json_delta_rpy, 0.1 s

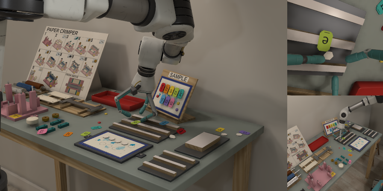R 634 97 -5, 6 29 -96, 20 94 29, 46, tips 0 -29 168, 26 15 168, -25 15 168. Base. Camera -344 -830 510, 71 64 -29, 67 -74 0

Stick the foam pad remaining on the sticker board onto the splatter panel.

{"arm": {"position": {"x": -0.5, "y": 5.0, "z": 0.0}}}
